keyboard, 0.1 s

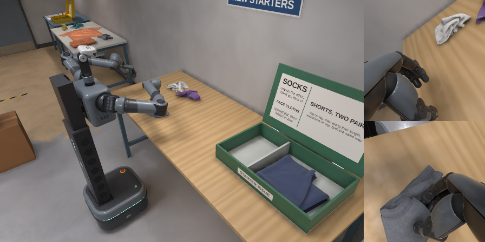R -256 1036 1702, 39 88 -25, -75 47 47, 24, tips 16 26 124, 25 66 125, 6 67 125, -14 66 121. L -495 892 2030, 0 100 0, -74 0 -68, 47, tips 16 -15 124, 26 -78 125, 6 -78 124, -15 -78 121. Base. Camera 1076, -3 56 83, 100 6 0

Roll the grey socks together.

R> a1 w1 i2 j3 z4 thumb 0 -1 0 ring 0 2 0
